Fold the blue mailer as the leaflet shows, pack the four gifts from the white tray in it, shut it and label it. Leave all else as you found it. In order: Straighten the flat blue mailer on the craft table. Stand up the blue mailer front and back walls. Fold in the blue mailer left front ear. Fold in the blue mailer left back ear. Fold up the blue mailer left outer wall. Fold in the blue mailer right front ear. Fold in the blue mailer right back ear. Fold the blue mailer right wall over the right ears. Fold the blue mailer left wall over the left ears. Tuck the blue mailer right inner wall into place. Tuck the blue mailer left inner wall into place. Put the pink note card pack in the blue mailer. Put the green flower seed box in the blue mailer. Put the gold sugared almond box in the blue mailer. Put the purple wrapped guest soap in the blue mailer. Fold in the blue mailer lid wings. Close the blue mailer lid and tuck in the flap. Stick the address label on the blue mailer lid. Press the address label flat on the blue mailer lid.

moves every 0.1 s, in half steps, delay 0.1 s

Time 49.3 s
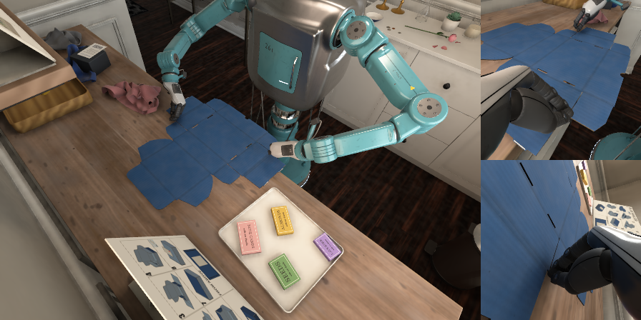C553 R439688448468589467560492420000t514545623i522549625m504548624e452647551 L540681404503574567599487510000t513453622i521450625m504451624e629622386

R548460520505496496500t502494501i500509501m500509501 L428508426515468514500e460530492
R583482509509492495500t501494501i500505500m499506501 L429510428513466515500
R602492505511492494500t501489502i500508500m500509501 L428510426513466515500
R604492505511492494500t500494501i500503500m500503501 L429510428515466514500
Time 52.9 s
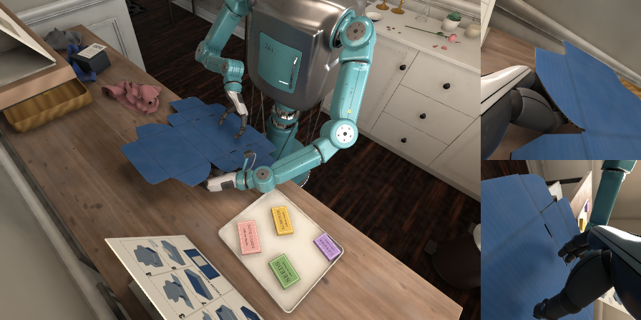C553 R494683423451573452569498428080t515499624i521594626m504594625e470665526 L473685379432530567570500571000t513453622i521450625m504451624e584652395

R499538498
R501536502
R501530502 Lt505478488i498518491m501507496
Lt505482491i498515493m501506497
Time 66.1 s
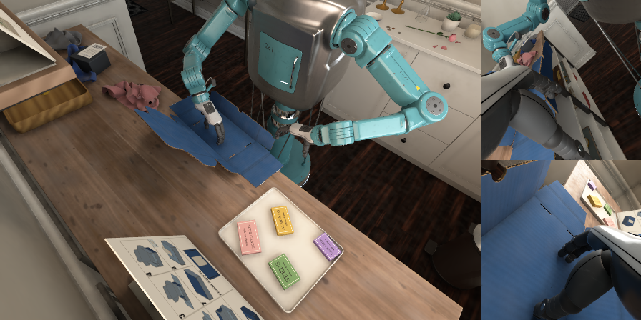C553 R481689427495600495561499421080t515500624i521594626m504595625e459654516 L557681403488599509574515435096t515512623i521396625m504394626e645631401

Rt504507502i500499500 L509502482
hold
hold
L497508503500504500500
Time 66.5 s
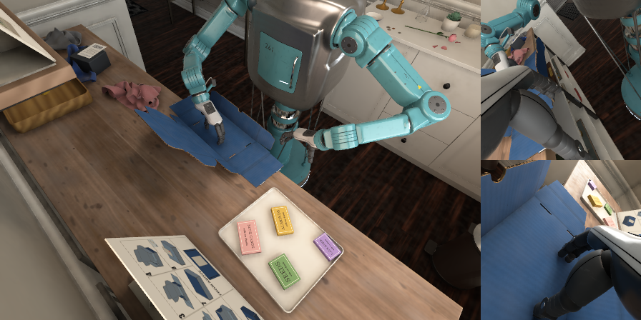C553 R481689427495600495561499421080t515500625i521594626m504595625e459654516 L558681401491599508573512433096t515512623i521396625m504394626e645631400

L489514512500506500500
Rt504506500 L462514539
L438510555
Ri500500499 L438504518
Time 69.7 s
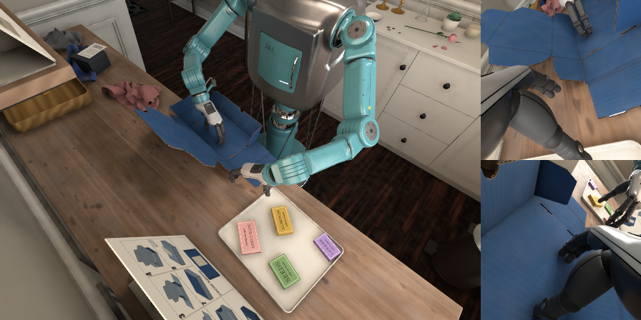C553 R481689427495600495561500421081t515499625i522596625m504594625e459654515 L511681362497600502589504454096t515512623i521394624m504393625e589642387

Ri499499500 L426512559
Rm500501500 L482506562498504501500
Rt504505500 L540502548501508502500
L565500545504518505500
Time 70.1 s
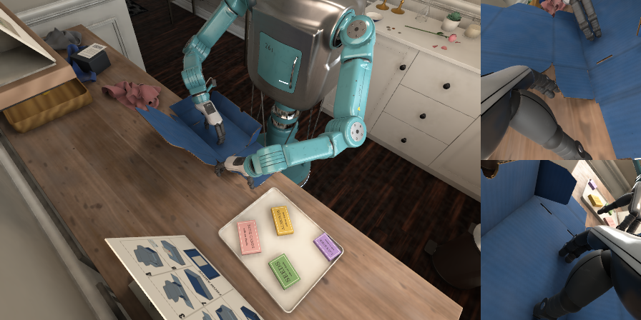C553 R481689427495600496561500421080t515499624i521595625m504594625e459654515 L506682372497600501588503453096t515512623i521394624m504393625e590645389

Ri500499501 L556500551507528508500
L528492556507532508500
L499486557507530508500
Ri500498500 L471484560506524506500i501500500
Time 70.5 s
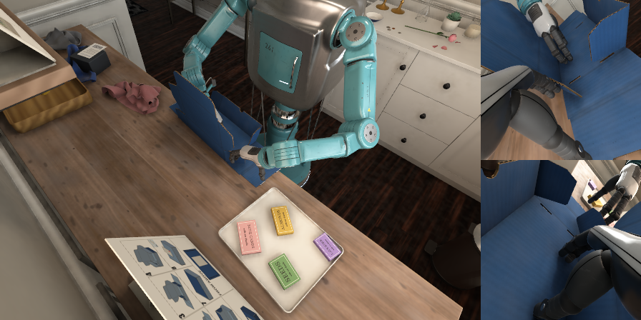C553 R481689427495600495561499421081t515499624i521595626m504595625e459654516 L513681384492599506576510436096t515512623i520396624m504393625e597648391

Rt504505501 L452488559503514503500
L436502550502508499500i501499500
L430514537i500499500
L454516519500500500500
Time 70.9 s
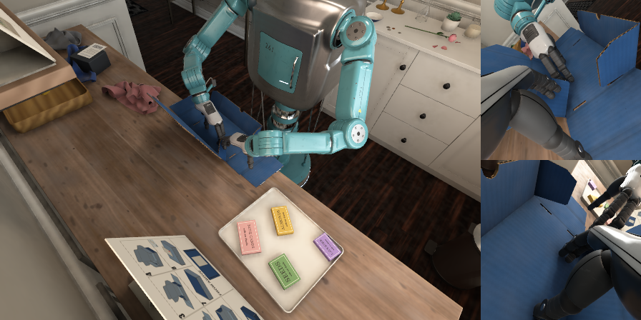C553 R481689427495600495561499421081t515499624i521595625m504595625e459654516 L501680395492599509571512431096t515512623i522394624m504395626e586649393

Ri501498501 L487504506m500498499
Rm500500501 L524484503m500498500
L550466505
Rt503505501 L561456501
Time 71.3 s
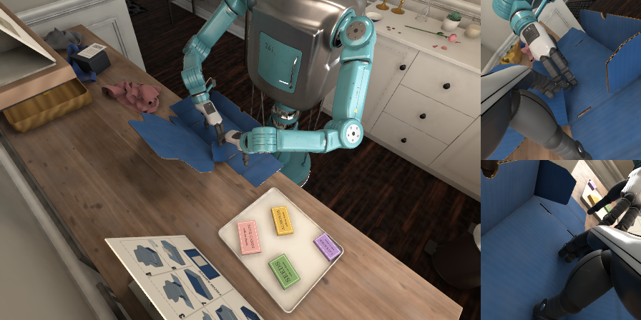C553 R481689427495600495561499421081t516499624i521595626m504595625e459654516 L504677396491599508572512431096t515512623i521394624m504393625e590650392

L561452495
L556452484m500501500
Ri500498500 L552454477
L532470483
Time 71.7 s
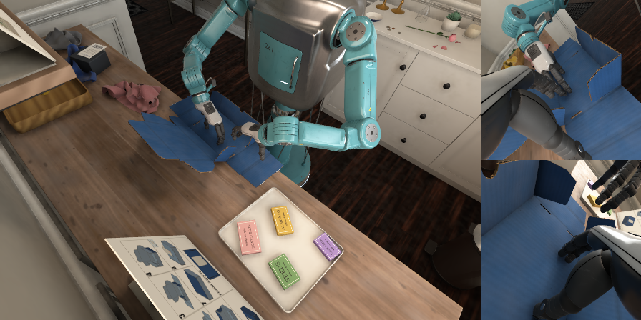C553 R481689427495600495561499420081t515499624i521594626m504594626e459654516 L517667394491599508572512431096t515512623i521394624m504393625e600646389

hold
Rt503506502
hold
Rt503506501
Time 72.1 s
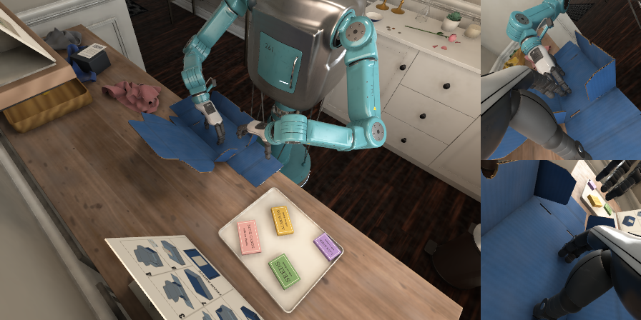C553 R481689426495600495561499420080t515499625i521594626m504594626e459654515 L518666393491599508572512431096t515512623i521394624m504393625e601645389

L520506491503494503500
L560512479508482512500
L591518471512474519500
Ri500498500 L604520469516470522500
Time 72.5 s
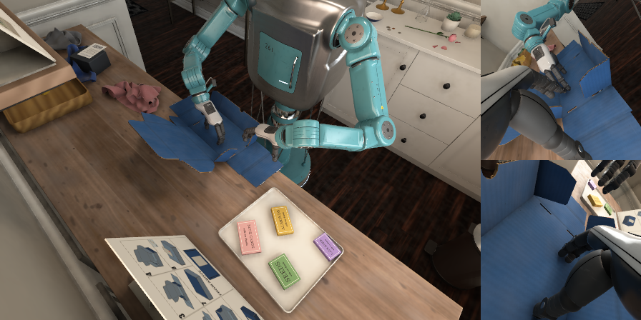C553 R481689427495600495561499420080t515499625i521594626m504594625e459654516 L529668390482598512577522440096t515512623i521394624m504394625e617645392

L601522468516470522500
Rm500500499 L599522468515472520500
L587528477517472520500i500504501
L567534487519472519500t500493502i500509502m500503500
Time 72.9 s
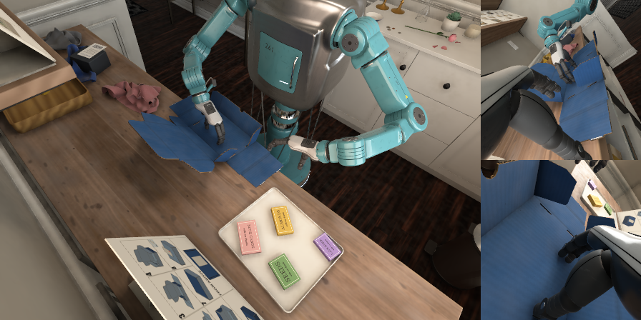C553 R481689427495600495561499420080t515499625i521594625m504594625e459654516 L549672384463591517583541461096t515512623i521395624m504394625e641643406

Rt503505500 L546542500521474519500t500498501i500505501m500502500
Ri501499500 L530546509523476518500t500494501i500506500m500507500
L521548512524476517500t500491500i500509500m500512500
Rm500500501 L519546513527478519500t500488500i500510500m500512500
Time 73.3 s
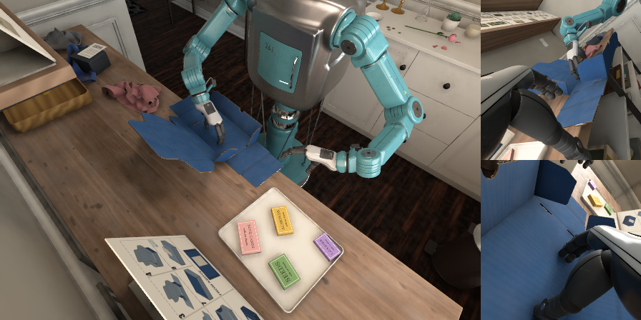C553 R481689427495600495561499420080t515499624i521594625m504594625e459654516 L556680386447582523581557485086t515505625i521405626m504401625e645652422

L519546515525478519500i500511500m500512500
L518548517525476519500t500493499i500509500m500512500
L518548515524476517500t500490500i500511500m500512500
Rt502505501 L518546515524478517500t500488500i500506500m500512500
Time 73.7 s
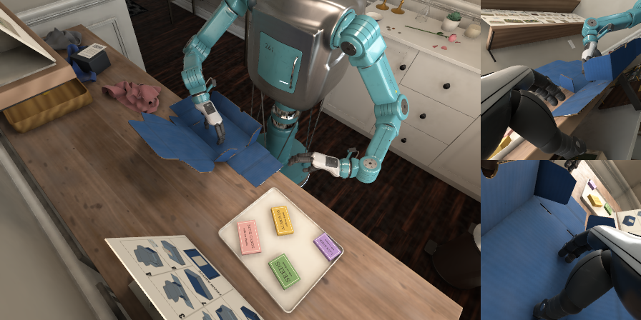C553 R481689427495600495561499420080t515499624i521594625m504594625e459654516 L559689389432568526572568509060t515493624i521418626m504417625e642659435

Ri500499501 L505556517519482515500t500489500i500505500m500505500
L480574523511488509500t500497500i500505500m500505500
L451576524t500497500i500504500
L428562519502500499500t500501500i500501500m500501500
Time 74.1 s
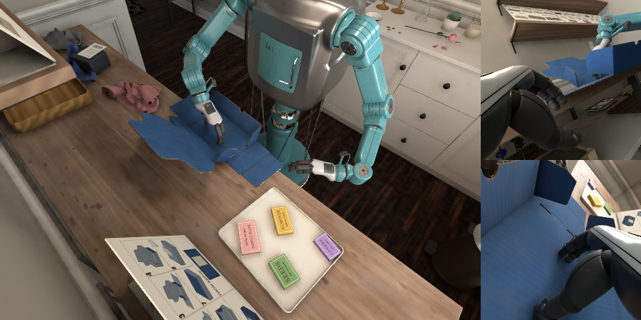C553 R481689427495600495561499420080t515499624i521594626m504594625e459654516 L556702394424560526565572523044t515484625i521425626m505425625e634666443

L434518510t501492499i500505499m500502499e472514492
L464462505499504496500t500498500i500501500m500501500
L487424498498512494500t500496500i500503500m500502500
L490414495499522490500t500501500i500498500m500499500
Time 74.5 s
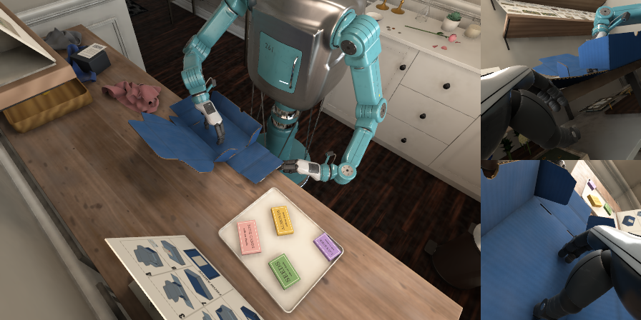C553 R481689427495600495560499420080t515499624i521594626m504594625e459654516 L547698395427562529568571520038t515480624i521428625m505426625e634666440

Rm501500500 L481418493498530486500
Ri501500500 L473424494496534487500t500501500i500497500
L467430496493536490500i500497500
L462436499489538493500
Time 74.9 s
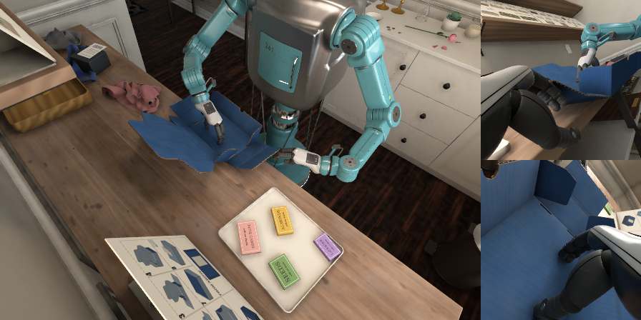C553 R481689427495600495560499420080t515499624i521594626m504594625e459654516 L543682395441569542576565500040t515481624i521426625m505425625e636660424

L456444506487538498500t500499500i500500501
L449452512486536502500t500493499i500505500m500502500
Rt503506502 L442462521486534509500t501485497i500510498m500504499
L435474527483532514500t502475493i499517495m500508498
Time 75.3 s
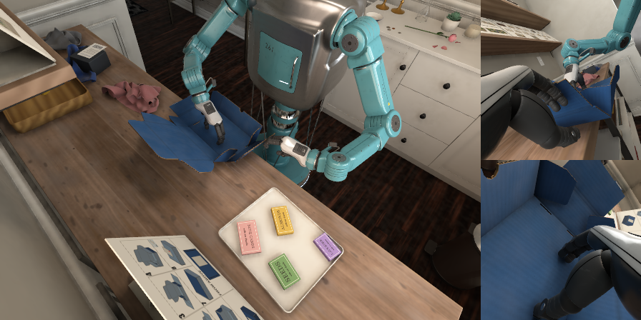C553 R481689427495600495560499420080t515499624i521594626m504594625e459654516 L533671398453573549572564474030t516474623i521431625m505428625e625658410

Ri501500499 L435494533481530512500t502478494i499515496m500508498
L437516539478528511500t502480493i500513496m500508498
Rt502505500 L439532547475522508500t500493498i500506499m500505500e449512493
Rm500501500 L441540552475514502500t500493498i500507499m500505500
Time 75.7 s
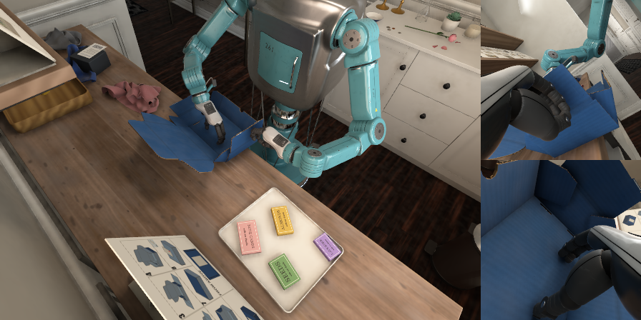C553 R481689426495600496560500420080t515499625i522594625m505594625e459654515 L520674406456577546559563450000t517454618i521444622m505439622e612661406

L455534544483506499500t500495499
Rt502505500m499501500 L476518522t498517506i500492503m500495503
L492506507497500499500m499492505
Ri500500501 L498502501m499491504
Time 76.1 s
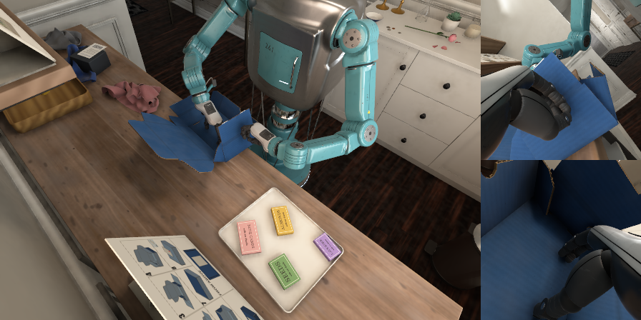C553 R481689427495600496560500420080t515499624i521594625m504594625e459654516 L514678412458581541558559444010t515465623i521439625m504440624e608662407

Ri500500501 Lm499491504
Li501497501
Rm500500501 Lm500493502
hold
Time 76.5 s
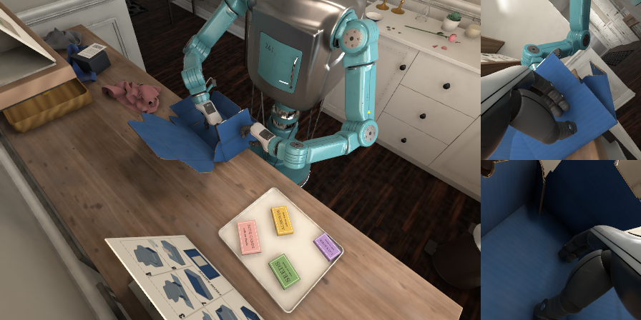C553 R481689427495600495561499420080t515499624i521594625m504595625e459654516 L514678411458581541558559443019t515471624i521437625m504436626e608662407

Rm500499500 Li500498500m500494501
Rt503505501
Rm501499500 L501498497502500499500t500502500i500496500m500493501
Ri500501500 L524482476511496501500i500496501m500492501
L546466452519492500500t500503500i500495501m500492501
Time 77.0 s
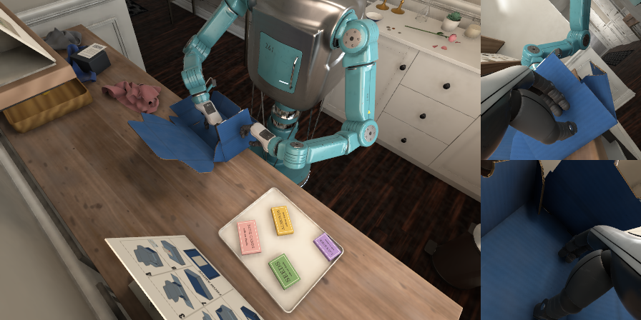C553 R481689427495600495561499420080t515499624i521594625m504595625e459654516 L515677411458581541558559444023t515472624i521434625m504433626e610662407

L556462446524486497500t500503500i500498500m500494500
L554470453523480495500t500503500m500496499
L556492459520476491500t500504500i500498499m500496499
L559514460517474488500i500497500m500500499
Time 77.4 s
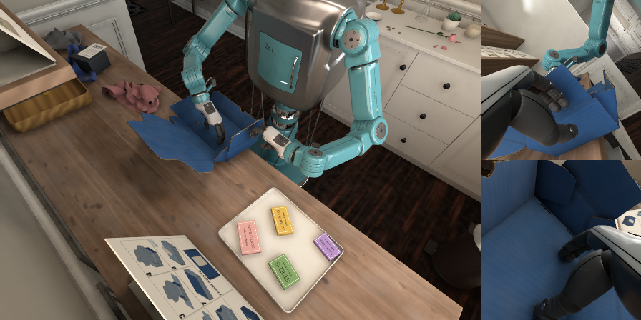C553 R481689427495600495561499420080t515499624i521594625m504595625e459654516 L526670401454574548565565461031t515475624i521431625m504426626e620659407

L563534461515474487500t501505500i500495500m500500499
Rm500499500 L565540460513476488500m500501500
L556516453501486489500t500503500
R500516506 L544478448488500489500
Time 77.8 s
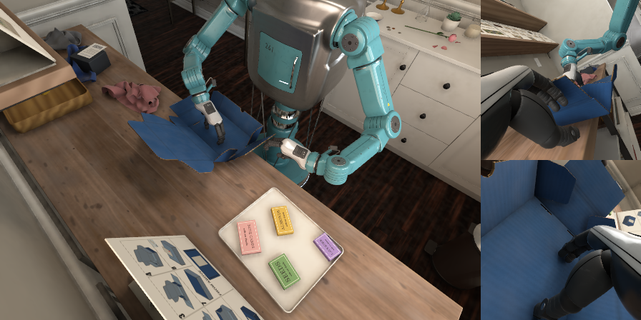C553 R481689427495600495561499420080t515499624i521594625m504594625e459654516 L540676393452574547576562481038t515480624i521426625m504425625e631656411

R497482522500504500500 L521436462479510488500
R492446540499508498500t504501501i500503500m500502500 L497412484476516484500t500502500i500498500m500499500e504442440
R480424557496508495500t500495500i500503500m500504500 L475420506474518485500e488446441
R471430568498502492500t498494499i500501500m500503500e473482561 L458446520474516485500t500503500i500497500m500498500e472462450
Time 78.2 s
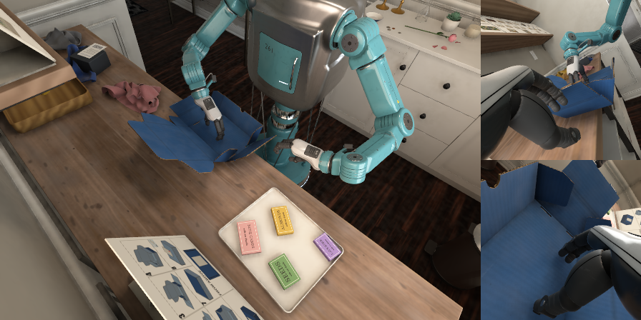C553 R480681432496600495558499418079t518502625i521597625m504595625e455652522 L543663386463584538579551466041t515481624i521425625m504425625e631645400

R464444577496498489500t497491499i500505500m500507500 L445468530474516485500m500498500e457480457
R458454585495494485500t498495499i500502500m500503500 L439478534472516484500t500502500i500498500m500497500
R455466590496494487500t499492499i500506499m500507500 L436480537470514486500t500502500i500498500
R454476592497496490500t500494499i500505499m500506500 L434484538471514488500t500502500i500498500m500498500
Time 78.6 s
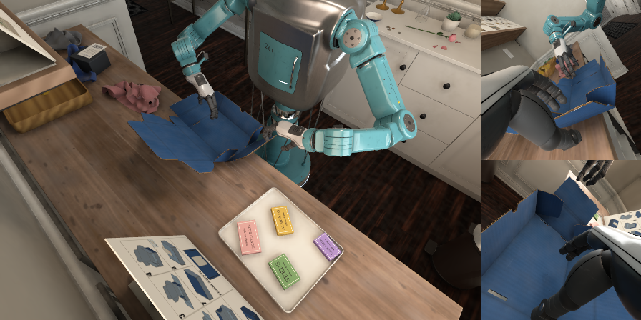C553 R472670449504600492559491420092t515493624i521601626m504601625e450648540 L532657392477594524579533448046t515484624i521423625m504422625e620642391

R454490592498498494500m500505500 L434504542477512488500t500505500i500495500m500496500
R452502593 L429526548482508489500t500503500i500498500m500498500
R453506595 L427542553484504490500t500507500i500494500m500493500
R455508596 L425548553485502492500t500501500i500498500m500498500
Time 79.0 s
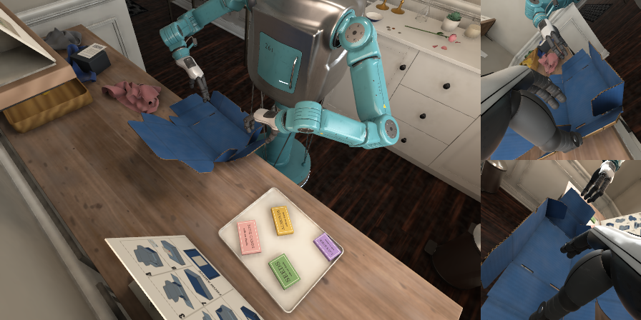C553 R463668468507599490559488420096t515488623i521604625m504606625e450639561 L518659401487599509577516438054t515488624i521419625m504419625e603644388

R472516597 L423550554486502494500t501507500i500493500m500493500
R490524595 L427550553487502494500t501503500i500498500m500498500
R501524577 L444540543490500495500t501508500i500493500m500493500
R505520555e506420546 L461530529492500496500t500510500i500492500m500492500
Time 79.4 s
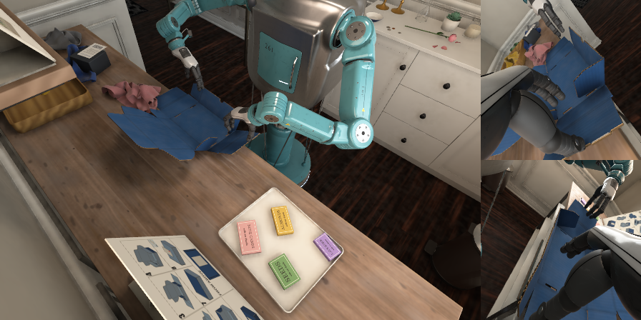C553 R458671488507599490559488420096t515488623i521604625m504606625e454624580 L503669411493600500577506436066t515494624i521413625m504413625e588648392

R508516544e506434532 L469526522495500497500t500510500
R507516542e517470528 L469526522496500499500
R521522546e543524535 L469538527496500499500
R545534555 L468564531t500498500
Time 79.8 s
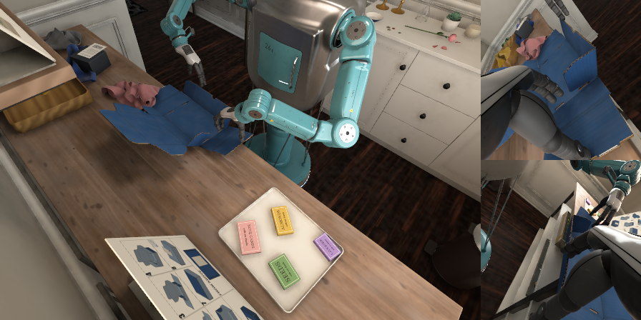C553 R459675498507599490560488421096t515488623i521604625m504606625e459618588 L496675416495600496577501436086t515507624i522406625m504406625e581651395

R549534549 L474572529t500496500
R530520528 L486554517t500495500
R509506508 L497534505t500496500
L499528498t499496500
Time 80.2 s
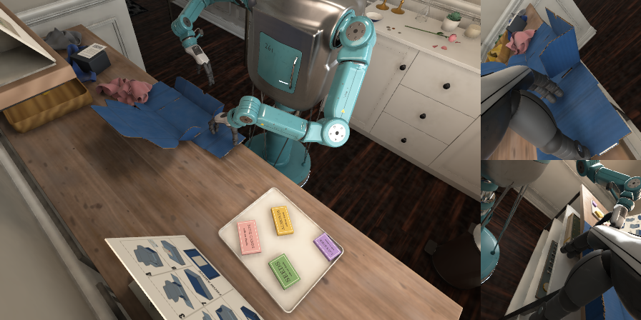C553 R467680506507599490559488420096t515488623i521604625m504606625e469625594 L492687421495600495577501436083t516504624i522406625m504406625e580655399

L500522500
L502516499t499497501
hold
Lt500496501
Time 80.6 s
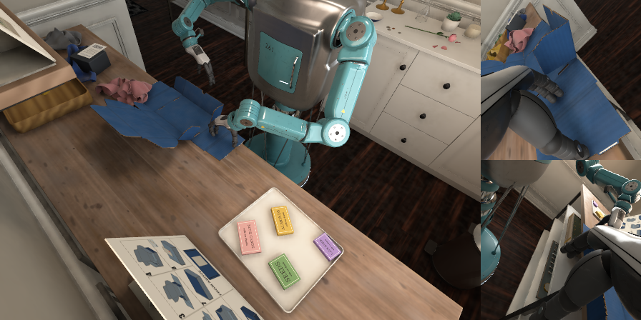C553 R467680506507599491559488420096t515488623i521604625m504606625e469625593 L491689421494600495577501436082t515503624i521406625m504406625e580655399

hold
Li499500500m501499500
Lt500495501
hold
Lt500494501
hold
Lt500493501
hold
hold
Lt500492500
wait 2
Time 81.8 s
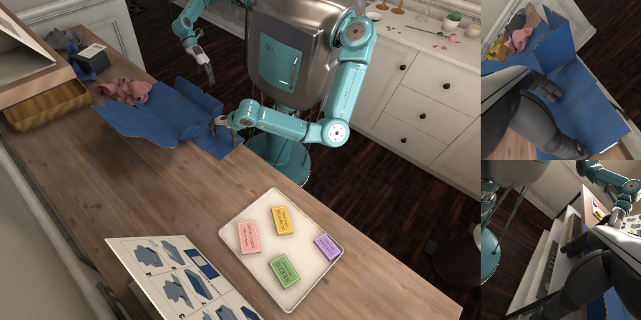C553 R467680506507599491559488420096t515488623i521604625m504606625e469625593 L492689421494600495577501436082t515502624i521405625m504405625e580655399

Lt500492501m500501500
Lt500491501i500501500
hold
Lm499501500
Lt500490501
Lm499502500
hold
Lt500489502
Li500502501
Lm501501501
hold
Lm501499500
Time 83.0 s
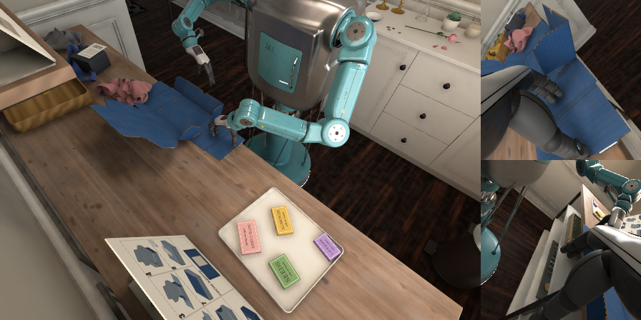C553 R467680506507599491559488420096t515488623i521604625m504606625e469625593 L491689421494600495577501436081t515502625i521406626m504407625e580655399

Lt500495501m501500500
Lt500493501i500504501m500502500
Lt500489501i500507501m500503500
Lt500485501i500508501m500504500
hold
Lt500486501
Lt500488501i500507500m500499500
Lt500491501i500506500
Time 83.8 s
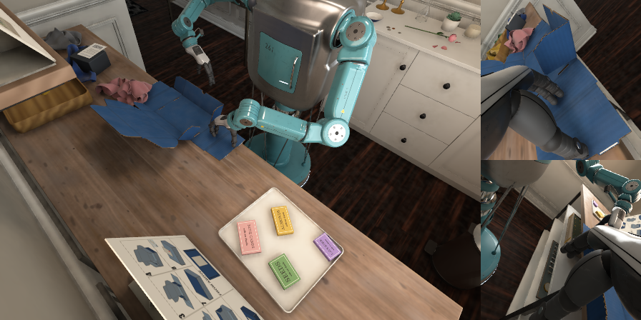C553 R467680506507599491559488420096t515488623i521604625m504606625e469625593 L491688421494600495577501436077t515501625i521407626m504410625e580655399

Lt500492501i500504500m500498500
Lt500494500i500503500m500498500
Lt500496500i500501500
Lm500498500
Lt500496500
Lt500497500
Li499500500
Lt500498501m500499500
Li500499500
hold
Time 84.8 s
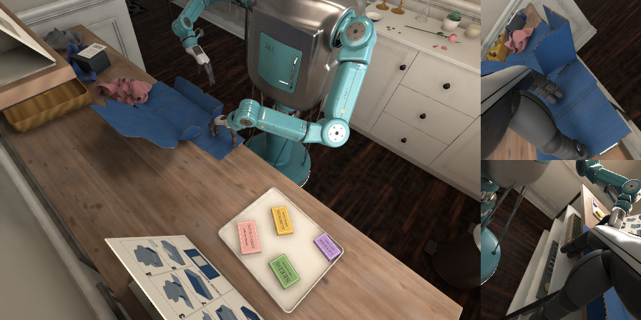C553 R467680506507599491559488420096t515488623i521604625m504606625e469625593 L491689421494600495577501436079t515502624i521407625m504407625e580655399

Lm500499500
hold
Lt500497500i500500501
Lt500496500i500501500m500501500
Lt500495500
hold
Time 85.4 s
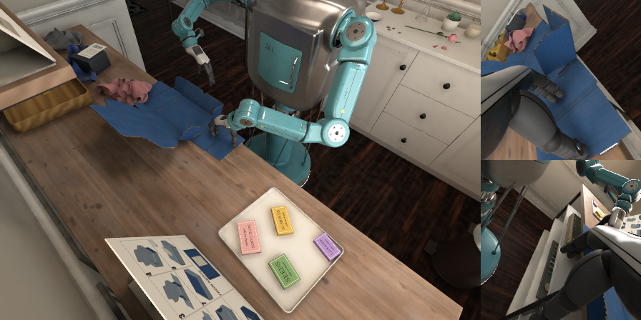C553 R467680506507599491559488420096t515488623i521604625m504606625e469625593 L491689421494600495577501436079t515501624i521407626m504407625e580655399

Lt500496501
hold
Lt500497500i500500501
Lm500499500
Lt500498500i500499500
hold
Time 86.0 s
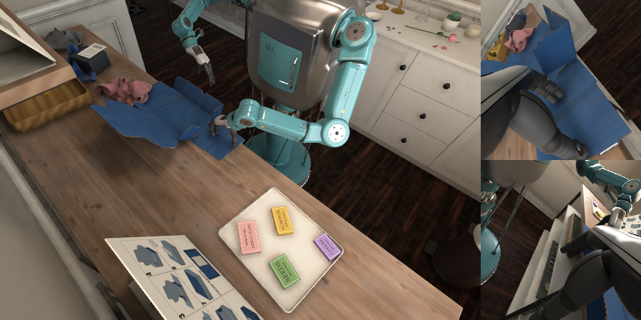C553 R467680506507599491559488420096t515488623i521604625m504606625e469625593 L491689421494600495577501436079t515501624i521407626m504407625e580655399

hold
hold
hold
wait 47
L508498481504498499500
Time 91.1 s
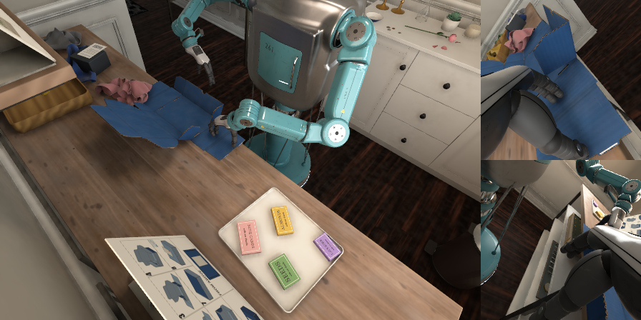C553 R467680506507599491559488420096t515488623i521604625m504606625e469625593 L491689421494600495577501436080t515502624i521407625m504406625e580655399

L515480462508496498500
L515470447513494502500
L510470446517492507500t500499500
L506478458521494514500t500495500i500503500m500502500
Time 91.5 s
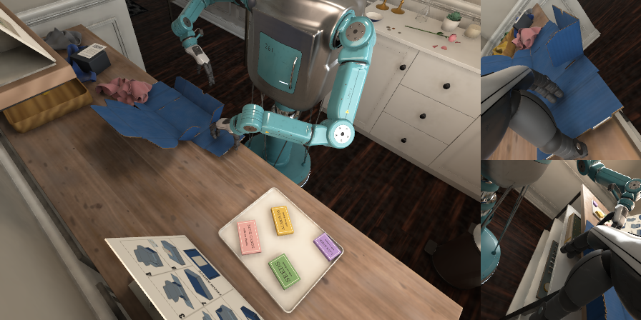C553 R467680505507599491559488420096t515488623i521604625m504606625e469625593 L494684412493600503579507439078t515499624i521406625m504406625e584653396

L504484472522498522500t500498500i500502500
L503486478522500529500t500496500i500503500
R500494500t500501501i500501500m500499500 L503486478522500529500t501489500i500507500m500505500
R496462495 L498486482522500529500t500497500i500504500
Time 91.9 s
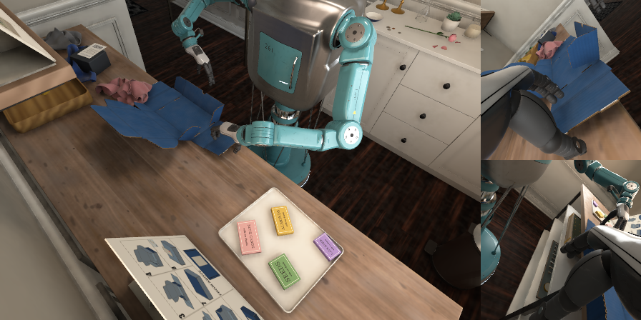C553 R467680505507599491559488420096t515488623i521604625m504606625e469625593 L494680407475595519576531443068t515494624i521411625m504409625e590655397

R490428488t500502501i500499500m500498500 L494488487522500529500t500493500i500505500
R489408485i500499500 L491490497522500531500t500499500i500502500m500502500
R489412487 L487492504522500531500t500496500i500505500m500507500
R494444494 L483492505522498529500t500497500i500505500m500510500
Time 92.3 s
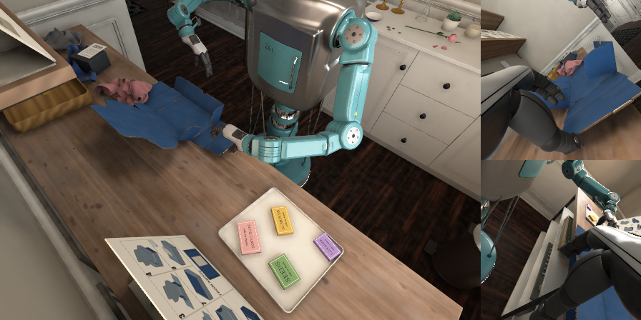C553 R465663503507599491559488420096t515490624i521604625m504605625e465622592 L491677406456583534566556450058t515489624i521416625m504414625e592660402

R497480497 L483492505519498527500t500496500i500505500m500505500
L489496504512500517500t500501500i500505500m500505500
Lt500494500m500501500
hold
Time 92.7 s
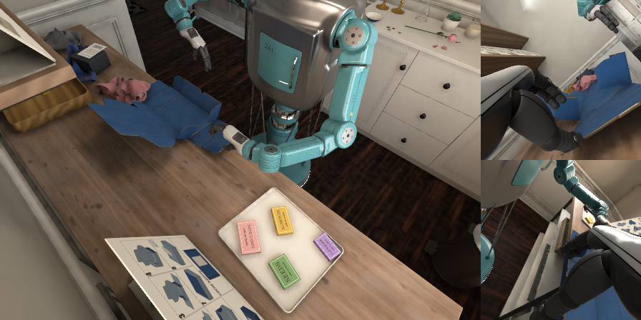C553 R465660503507599491559488420096t515490624i521604625m504605625e465622592 L489676407445573541558568456050t515487624i521422625m504422625e590663406

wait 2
Lt500501500m500501500
hold
L499500503t500502500
hold
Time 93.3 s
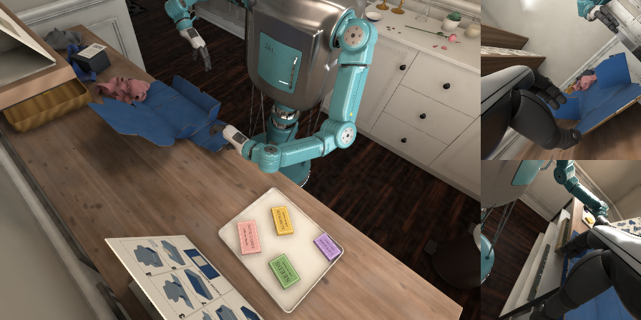C553 R464660503507599491559488420096t515490624i521604625m504605625e465622592 L489676407445573541559568456045t515483625i521423625m504422625e590663406

L501500502
hold
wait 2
R498500501
R494500500
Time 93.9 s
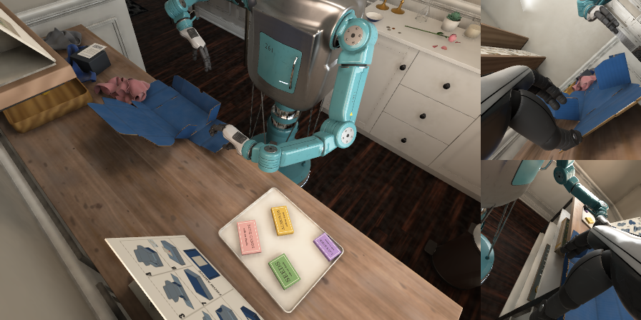C553 R464660503508599491559488420096t515490624i521604625m504605625e465622592 L489676408445573541559568456046t515484624i521423625m504422625e590663406

R482502497501504502500
R469504495499508503500e498508494
R456504495499510503500e498514492
R446504494499514503500e494516489
